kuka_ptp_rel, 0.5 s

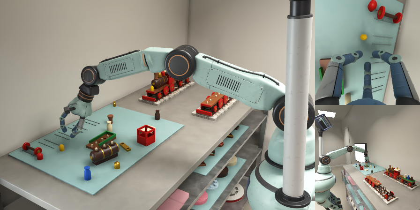R joints -13 60 44 12 47 28, 740 217 71, 33 26 -91, 89 -41 21, 27, tips 0 -22 147, 19 11 147, -19 11 147. Torso joints 286. Base. Camera -185 1027 683, 50 -78 -39, -84 -54 1

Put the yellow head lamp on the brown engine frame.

PTP_REL {A1 0.15, A2 -0.14, A3 0.24, A4 0.23, A5 -0.08, A6 -0.26}
GRIP(28.0)
SET_base({forward -1.0, left 47.8, turn_left 0.08})
